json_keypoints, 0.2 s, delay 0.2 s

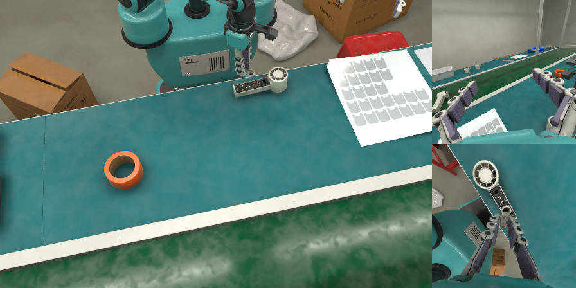R 302 97 858, 0 5 -100, 78 -63 -3, 19. L 358 390 1067, 88 -48 -7, -47 -88 11, 116. Camera 1051 -67 1714, -51 4 -86, 16 99 -4
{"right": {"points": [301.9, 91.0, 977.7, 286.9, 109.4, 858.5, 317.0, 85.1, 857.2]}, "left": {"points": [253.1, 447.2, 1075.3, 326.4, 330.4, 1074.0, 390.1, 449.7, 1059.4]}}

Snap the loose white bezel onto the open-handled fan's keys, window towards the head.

{"right": {"points": [309.0, 122.6, 977.0, 293.2, 132.5, 857.4, 325.9, 129.2, 857.3]}, "left": {"points": [252.9, 447.2, 1075.2, 326.3, 330.4, 1074.0, 389.9, 449.7, 1059.6]}}
